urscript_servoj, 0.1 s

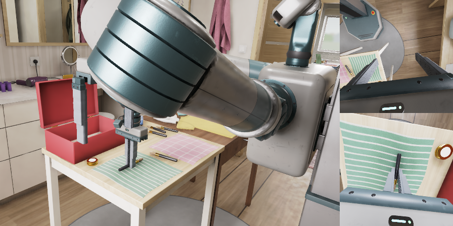R joints 101 -10 -120 80 -71 61 -8, 552 162 14, 0 0 -100, 100 0 0, 12. L joints 16 109 7 129 119 -96 38, 338 467 303, 1 0 -100, 1 100 0, 128. Torso joints 645. Base. Camera -111 859 534, 55 -78 -30, -80 -59 7
servoj([1.7570, -0.1710, -2.1018, 1.3921, -1.2445, 1.0576, -0.1460]) # right
rq_move(232) # right
servoj([0.2739, 1.9058, 0.1303, 2.2463, 2.0728, -1.6795, 0.6661]) # left
rq_move(0) # left
set_torso([0.645])
set_base([0.000, 0.000, 0.0000])

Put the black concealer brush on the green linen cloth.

servoj([1.7586, -0.1713, -2.1018, 1.3951, -1.2454, 1.0577, -0.1427]) # right
rq_move(202) # right
